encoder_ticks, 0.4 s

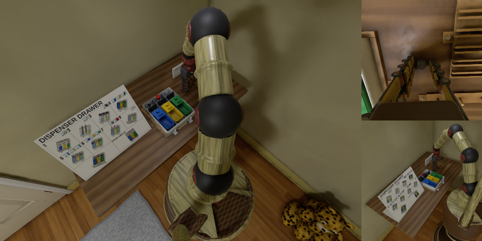R joints 36 28 30 82 0 41 -37, 531 -362 30, -1 1 -100, 1 -100 -1, 35. Torso joints 206. Base. Camera 27 143 860, 36 -32 -87, -66 -75 0
2457,2367,2385,2980,2049,2511,1630,35,206,0,0,2048

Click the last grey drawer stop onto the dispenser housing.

2457,2367,2387,2981,2049,2507,1630,0,206,0,0,2048
